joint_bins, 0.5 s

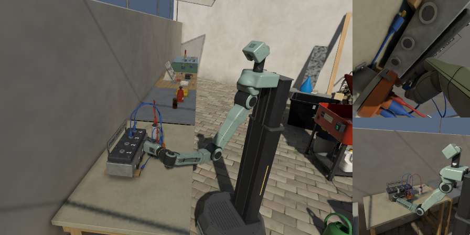R joints -16 28 77 -89 -83 -14, 688 -98 143, -25 -97 0, 97 -25 3, 10, tips 19 39 149, 31 67 150, 8 68 150, -13 52 68. Torso joints 593. Base. Camera 887 1122 870, -26 -88 -40, -96 27 4

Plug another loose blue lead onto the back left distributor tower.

128 128 124 128 128 132 0 128 127 129 128 128 128 128 127 127 128 128 128 128 128 128 128
